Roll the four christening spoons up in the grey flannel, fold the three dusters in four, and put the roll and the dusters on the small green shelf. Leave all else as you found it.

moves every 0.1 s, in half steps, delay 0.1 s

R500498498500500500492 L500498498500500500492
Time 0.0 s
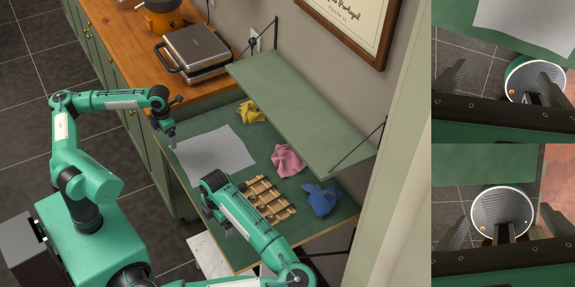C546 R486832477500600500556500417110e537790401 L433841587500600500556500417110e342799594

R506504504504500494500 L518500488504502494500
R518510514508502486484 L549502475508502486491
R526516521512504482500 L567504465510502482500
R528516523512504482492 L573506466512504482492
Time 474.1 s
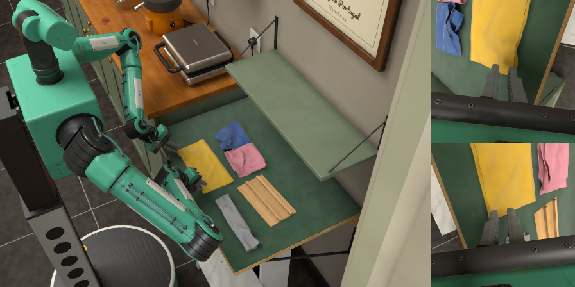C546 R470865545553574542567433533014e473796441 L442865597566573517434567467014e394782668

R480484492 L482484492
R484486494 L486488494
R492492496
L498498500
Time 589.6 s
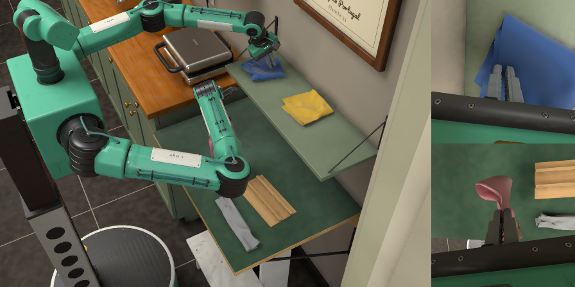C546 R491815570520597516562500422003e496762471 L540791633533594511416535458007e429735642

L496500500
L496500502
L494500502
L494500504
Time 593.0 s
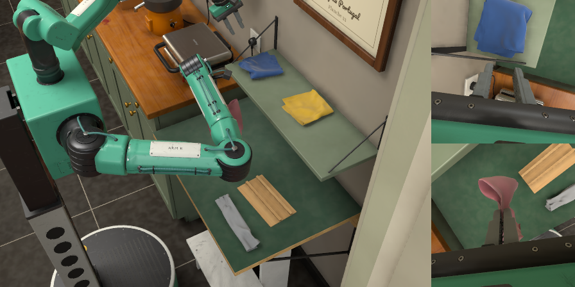C546 R492787570539592511504510401003e498752477 L506754643539592497416534457031e398718672

R506456502512528502500e502470508 L446478515492504498500
R508454504514526502500e502452502 L450482513492502498506
R510452504514526502500e502458500 L454486513494502500500
R508452504514528504500e500466504 L456488511494502500507e486508510
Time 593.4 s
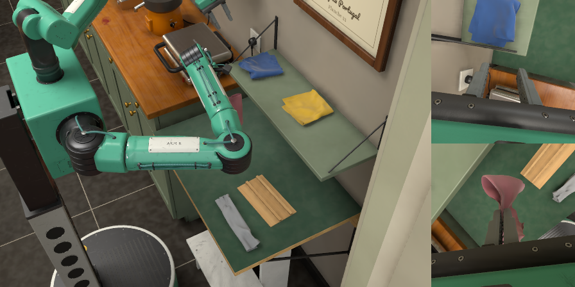C546 R494777571540591512483520403003e498745478 L495750647540591491416533457043e387718679

R510452506514528504500e500470508 L458490511492502500500e464510517
R514452508514528502500e500464504 L464492511494502498500
R514458510514528502500e498458504 L478496506496502498500
R514462508514526502500e498470504
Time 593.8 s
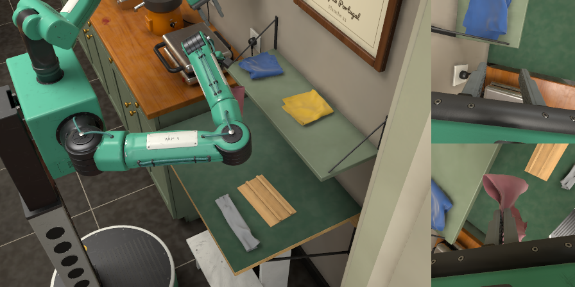C546 R497767573540591512462529412003e498737479 L487748650541590486416532457050e378720683

R516464508514526502500e498484512 L498498498
R518468510512524502500
R520474512512520500500
R522472516510518500500
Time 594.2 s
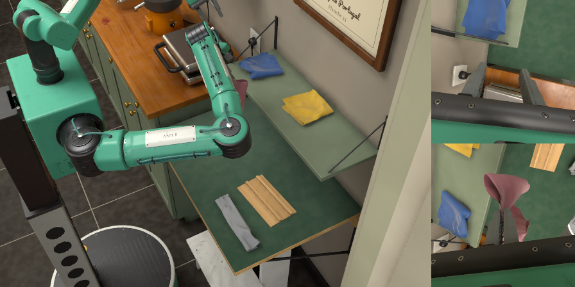C546 R501760576541590513446535424003e498732481 L486748650541590485415531457050e377721684

R526474521510518500500
R530476523510518498500
R536480523510518498500
R537484525510518498500
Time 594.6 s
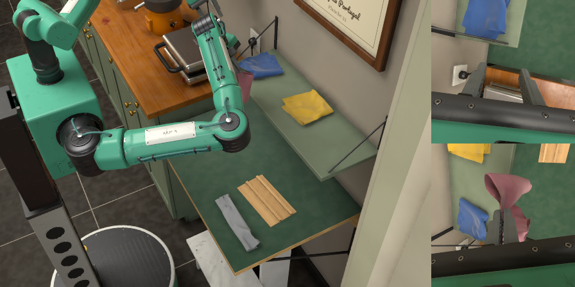C546 R507755581543589514436541435003e497731485 L486748650541590485415532457050e377720684

R539488527510518498500
R541492529508516498500e497496528
R547496531504514496500e495492534
R551498535502510494500e493492542
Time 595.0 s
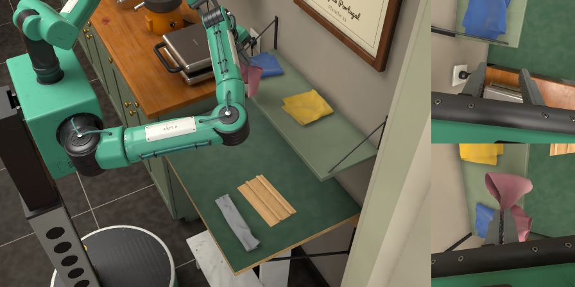C546 R517753588545588514429545446003e497730490 L486748650541590486415532457050e377720684

R557498539500510492500
R559498539500510492500 L498498496
R557498535502508492500
R553498529500508492500
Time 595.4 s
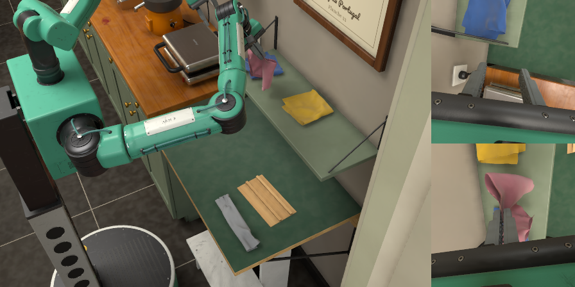C546 R530753597550586510427548451003e495728500 L486749650541590485415531457050e377721684

R547498525500506494500
R542498521500502494500
R540502517
R540504517500502496500
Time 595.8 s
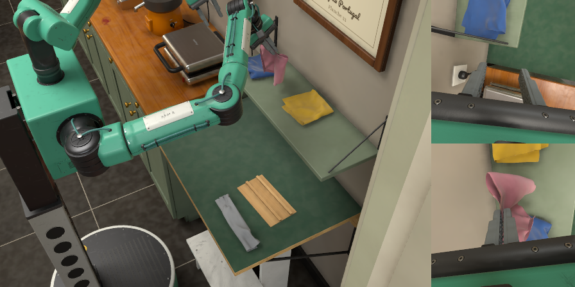C546 R541753603554584508427551454003e493728509 L486749650541590485415532457050e377721684

R536504515498502496500
R532506515498502496500
R528506513500502496500
R524506511500500496500
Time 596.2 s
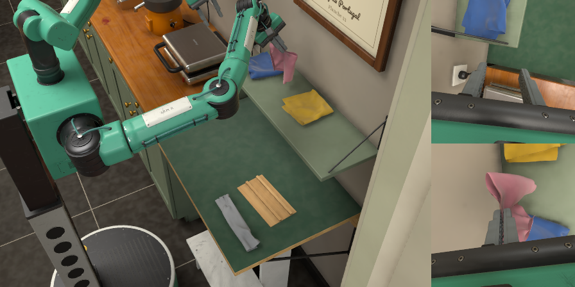C546 R549755607555583506427551454003e491729516 L486749650541590485415532457050e377721684

R514504502500500496500
hold
hold
hold
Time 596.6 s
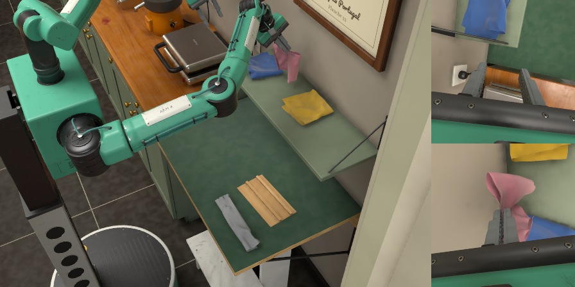C546 R552756608557582505429553454003e490729519 L486749650541590485415531457050e377721684

hold
hold
L500498496
R500498496 L502498496
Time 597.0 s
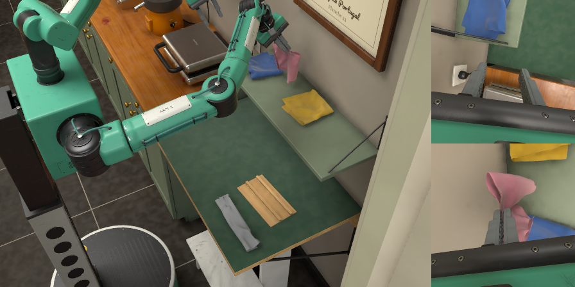C546 R552756608557582505429553454003e490729519 L486749650541590485415532457050e377721684

hold
hold
L498498496
hold
